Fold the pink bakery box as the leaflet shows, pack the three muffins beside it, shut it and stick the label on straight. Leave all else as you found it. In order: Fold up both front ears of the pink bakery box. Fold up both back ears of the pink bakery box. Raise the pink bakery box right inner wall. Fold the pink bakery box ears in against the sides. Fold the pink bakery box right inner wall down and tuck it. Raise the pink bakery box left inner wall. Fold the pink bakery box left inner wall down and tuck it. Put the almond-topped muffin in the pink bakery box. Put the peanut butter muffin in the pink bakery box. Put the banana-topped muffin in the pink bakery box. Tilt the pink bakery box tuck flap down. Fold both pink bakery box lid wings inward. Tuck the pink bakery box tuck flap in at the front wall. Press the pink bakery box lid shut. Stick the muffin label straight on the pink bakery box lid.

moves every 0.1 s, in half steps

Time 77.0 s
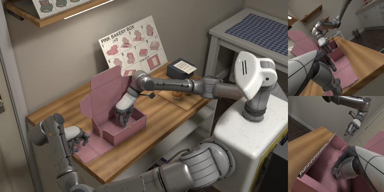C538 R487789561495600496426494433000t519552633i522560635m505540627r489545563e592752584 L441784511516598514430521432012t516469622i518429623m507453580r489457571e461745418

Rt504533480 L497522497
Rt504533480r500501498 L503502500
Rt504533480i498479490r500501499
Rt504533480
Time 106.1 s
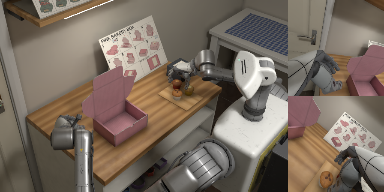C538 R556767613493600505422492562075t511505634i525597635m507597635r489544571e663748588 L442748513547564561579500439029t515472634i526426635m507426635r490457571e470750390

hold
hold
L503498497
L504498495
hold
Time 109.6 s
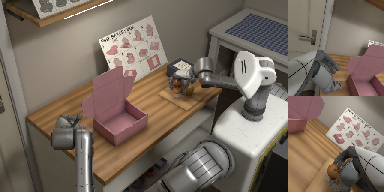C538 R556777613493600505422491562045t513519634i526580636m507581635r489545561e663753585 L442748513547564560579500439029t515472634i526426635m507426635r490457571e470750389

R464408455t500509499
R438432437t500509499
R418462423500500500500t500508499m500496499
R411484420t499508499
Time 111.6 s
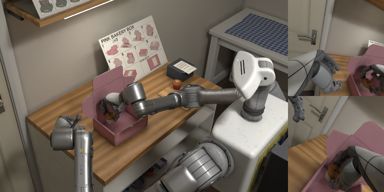C538 R472765548491599508425488565042t514520634i526578636m507578636r489546560e569752567 L442748513547564560579500439029t515472634i526426635m507426635r490457571e470750389

Rt498509498
Rt498509498
R502516501t498509498
R503544503t498509498
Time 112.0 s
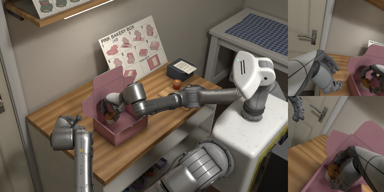C538 R472766548491599508425488565041t514521634i526578635m507578636r489546560e569752567 L442748513547564560579500439029t515472634i526426635m507426635r490457571e470750389

R503562503t497508499
R503564503502502501500t497508499
R504556501t497508499
R503540500t497509499
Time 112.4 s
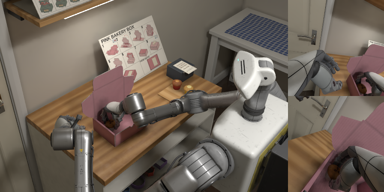C538 R472780549491599508425488565041t514520634i526578635m507578636r489546560e573759565 L442748513547564560579500439029t515472634i526426635m507426635r490457571e470750389

R503522500t499504499i500498499m500498499
Rt500500499i500500501m500499500
R503500500t500499500i500501500m500501500
Ri500501500
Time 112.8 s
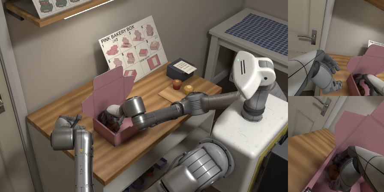C538 R472783549491599508425488565044t513519634i526578636m507579636r489546560e574760564 L442748513547564560579500439029t515472634i526426635m507426635r490457571e470750389

Rt500499500i500501499m500501500
Ri500502500m500502500
Rt499496500i500505500m500506500
Rt499493500i500509500m500509500r500498505
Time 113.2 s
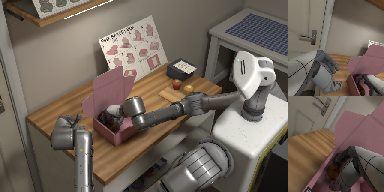C538 R472783549491599508425488565048t513517634i526581635m507582636r489546560e574760564 L442748513547564560579500439029t515472634i526426635m507426635r490457571e470750389

Rt499492500i500510500m500509500r500499506
Rt499496500r500499506
Rr500499506
hold
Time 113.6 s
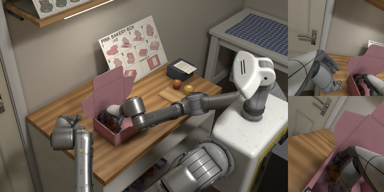C538 R472783549491599508425488565064t512510634i526591635m507591636r489545567e574760564 L442748513547564560579500439029t515472634i526426635m507426635r490457571e470750389

R503482500r500499503e494486508
R503456500
R510428503t500497500i500503500m500503500r500500501
R524406509t499495500i500506500m500506500
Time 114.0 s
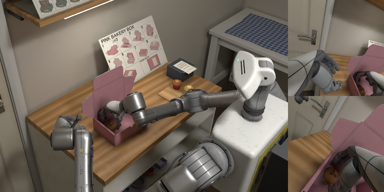C538 R473775549490599508425487565065t512510634i526591635m507591636r489544571e572757566 L442748513547564560579500439029t515472634i526426635m507426635r490457571e470750389

R551412523500498500500t499495500
R582440541498492499500e554488554
R604468559498488499500e588500566
R609480568500484497500e605504564
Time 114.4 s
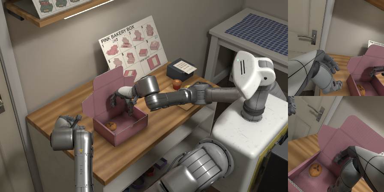C538 R488761557490599508422487561075t511506634i526597635m507597636r489544571e583754577 L442748513547564561579500439029t515472634i526426635m507426635r490457571e470750389

R606488573500480497500e616502560
R600492576500478497500e624494557
R595496582500478497500
R592498587498480499500
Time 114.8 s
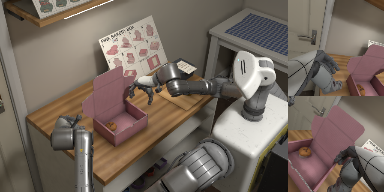C538 R509760574490599506413488548075t511505634i526597635m507597636r489544571e609753589 L442748513547564561579500439029t515472634i526426635m507426635r490457571e470750389

R589498590498480499500
R587500593498478499500
R584502596498480499500
R581502597498480499500
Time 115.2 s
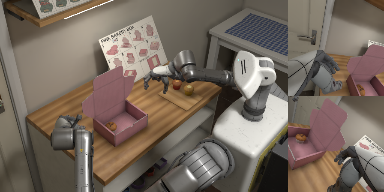C538 R527760594490599504406490534075t511505634i526597635m507597636r489544571e637747595 L442748513547564560579500439029t515472634i526426635m507426635r490457571e470750389

R578502597501480498500
R577504599501480498500
R577504599500480500500
R577504599500480500500
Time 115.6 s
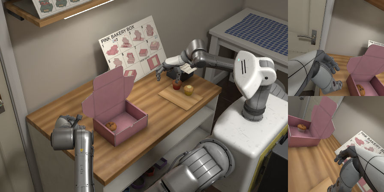C538 R544761616490600502402490519075t511505634i526597635m507597636r489544571e657736595 L442748513547564560579500439029t515472634i526426635m507426635r490457571e470750389

R571514596500480497500
R562534589500480497500
R542534565500484500500
R522518530
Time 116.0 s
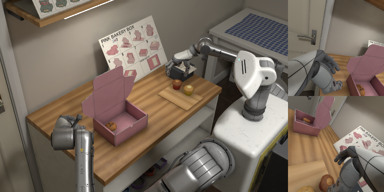C538 R556766633491600500401491506075t511505634i526597635m507597636r489544571e663731595 L442748513547564560579500439029t515472634i526426635m507426635r490457571e470750389

R506502505501498498500
hold
hold
hold
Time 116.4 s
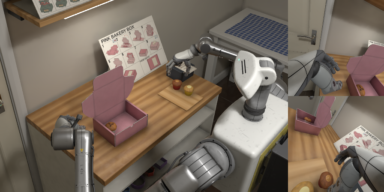C538 R557767636491600500400491504075t511505634i526597635m507597636r489544571e663731595 L442748513547564560579500439029t515472634i526426635m507426635r490457571e470750389

hold
R500498497
hold
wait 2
R503532497t500501500i499499500
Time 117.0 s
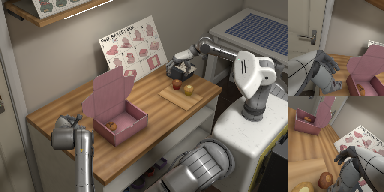C538 R557767635491600500400491504075t511505634i526597635m507597636r489544571e663731595 L442748513547564560579500439029t515472634i526426635m507426635r490457571e470750389

R503564497t500506500i499497500m500497499r500500499
R503570500t500501500i500498500m500499500r500499500
R501556498
R503532497t500504500i500497500m500497500r500500499
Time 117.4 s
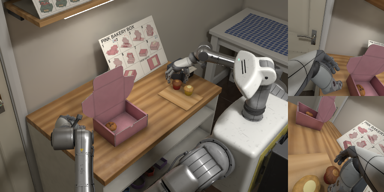C538 R557779636491600500400491504070t512508634i526595635m507595635r489543571e662738593 L442748513547564560579500439029t515472634i526426635m507426635r490457571e470750389

Rt500501500i500498500m500498500r500501500
Rt500502500
Rt500506500i500496500m500497500r500500499
Rt500502500i500497500r500500501
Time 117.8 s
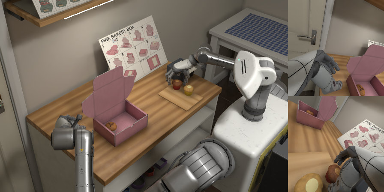C538 R557782635491600500400491504065t512511634i526592635m507593636r489544571e662739592 L442748513547564560579500439029t515472634i526426635m507426635r490457571e470750389

Rt501504500i500495500m500495500
Rt501503500i500495500m500495500r500500501
Ri500495500m500495500
Rt501504500i500495500m500495500
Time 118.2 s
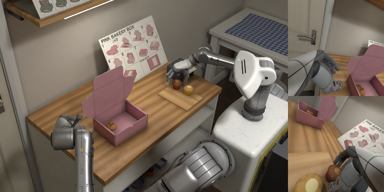C538 R557782635491600500400491504056t513515634i526586635m507587636r489544571e662739592 L442748513547564560579500439029t515472634i526426635m507426635r490457571e470750389

Rt501504500i500495500m500495500
Rt501504500i500495500m500495500
Rt500499500i500495500m500499500
Rt500504499i500499499m500498499
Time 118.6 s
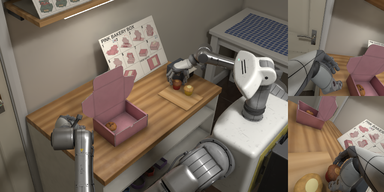C538 R557782635491600500400491504050t513516634i526581636m507583636r489544571e662739592 L442748513547564560579500439029t515472634i526426635m507426635r490457571e470750389

Rt501509499i500498500m500497499r500500497
Rt501511499m500496499
Rt501510499i499496500m500495499r500500497
Rt500509499i499495499m500494499r500500497
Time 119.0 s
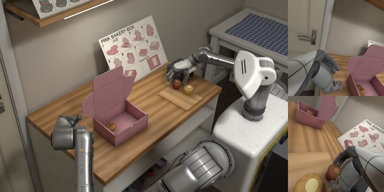C538 R557782635491600500400491504047t513519634i526581636m507583635r489544568e662739592 L442748513547564560579500439029t515472634i526426635m507426635r490457571e470750389

Rt500508499r500500497
Rt500508499r500500497
Rt500509499r500501497
hold
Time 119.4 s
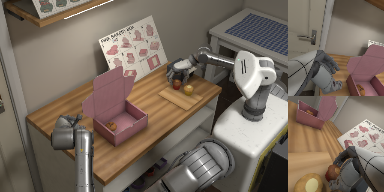C538 R557782635491600500400491504045t513519634i525580635m507581635r489544565e662739592 L442748513547564560579500439029t515472634i526426635m507426635r490457571e470750389

Rt500508499r500501497
R500496497t500508499r500501497
R501484498t500508499
R500466497t500509499i500495500m499495499r500501498
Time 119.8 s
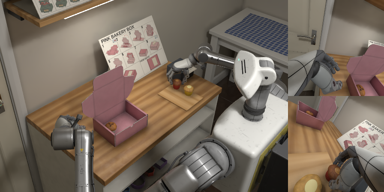C538 R557780635491600500400491504044t514520634i525580635m507581635r489545561e662738593 L442748513547564560579500439029t515472634i526426635m507426635r490457571e470750389

R496428489t500508499r500501499
R489396476t500508499
R469404449500506500500t500509499m500496499
R445434422500514497500t500509499i500497499
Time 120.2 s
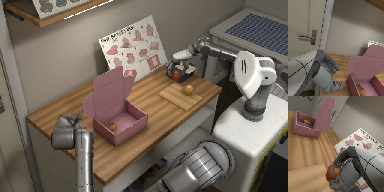C538 R552762628492600501401491507043t514520634i526578636m507580635r489546560e662731595 L442748513547564560579500439029t515472634i526426635m507426635r490457571e470750389

R429466406498522496500t499508499
R423488401497526497500t499508499
R423496399498526499500t499508499e421548505
R423496399498526499500t499508499
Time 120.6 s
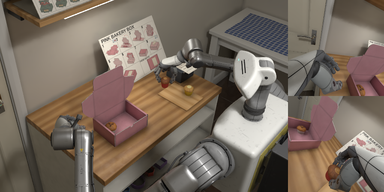C538 R536759606494600501404494526042t514521634i526578635m507580635r489546560e650736597 L442748513547564560579500439029t515472634i526426635m507426635r490457571e470750389

R423496399498526499500t499508498
R423498399498526496500t499508498
R420498399498526496500t499507499
R419498400500526497500t498507499
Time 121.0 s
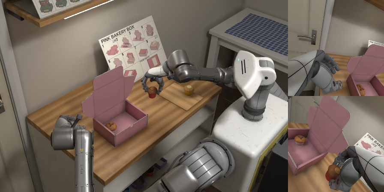C538 R519759585497600501411497545042t514521634i526578635m507580635r489546560e625744596 L442748513547564560579500439029t515472634i526426635m507426635r490457571e470749389

R418498405498526499500t498507499
R415498408498526499500t499508499i499496500m500495499
R411500413498526496500t498508499
R409506416498524496500t498508499
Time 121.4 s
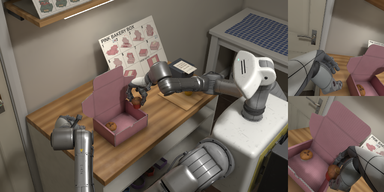C538 R499759565500600500421500562041t514521634i525578636m507579635r489546560e595748587 L442748513547564560579500439029t515472634i526426635m507426635r490457571e470749389

R411524425500514500500t498509498i500496499
R420538437502506501500t498509498m500496499e422504450
R454528465t498509498
R488510490t498508499
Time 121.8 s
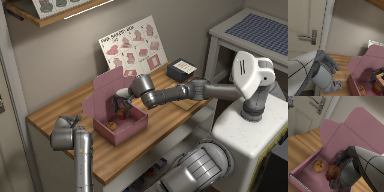C538 R485765554500600501425500566041t514521634i526578635m507579635r489546560e577748577 L442748512547564560579499439029t515472634i526426635m507426635r490457571e470750389

Rt498508499
Rt498508499
Rt498508499
Rt498508499
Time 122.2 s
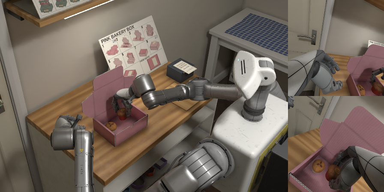C538 R485765554500600501424499566041t514521634i526578635m507579635r489546560e577749577 L442748513547564560579500439029t515472634i526426635m507426635r490457571e470750389

Rt497508499
R503498503t497508499
Rt497508499
R504498501t497508498
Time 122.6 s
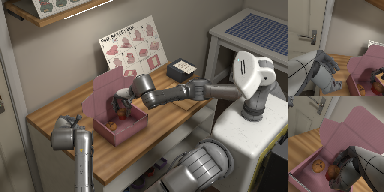C538 R485765554500600500424499565041t514521634i526577635m507579635r489546560e577749577 L442748513547564560579500439029t515472634i526426635m507426635r490457571e470750389

Rt497508498
Rt497508498
R503514500t497508499
R503544500t497508499
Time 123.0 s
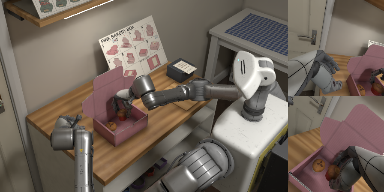C538 R485768554500600500424500565041t514521634i526577635m507579635r489546560e578749577 L442748513547564560579500439029t515472634i526426635m507426635r490457571e470750389

R503562500t497508499
R504566501t497508499
R504556501t497508499
R503540500t497508499
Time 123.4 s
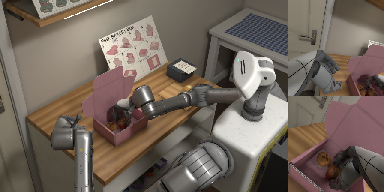C538 R486781554500600500424500565041t514521634i526577635m507579635r489546560e582756575 L442748513547564560579500439029t515472634i526426635m507426635r490457571e470750389

R503522500t498504499i500498500m500498500
R503508500t500500499i500500501m500499500
Rt500499500i500501500m500501500
hold
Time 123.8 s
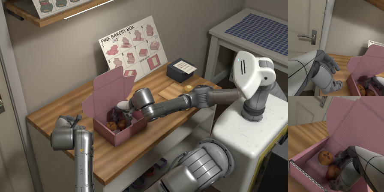C538 R485783554500600501424499565044t513519634i526578636m507580635r489546560e583757574 L442748513547564560579500439029t515472634i526426635m507426635r490457571e470750389

Rt500499500i500501499m500502500
Ri500502500
Rt499496500i500505500m500505500
Rt499493500i500509500m500508500r500498505
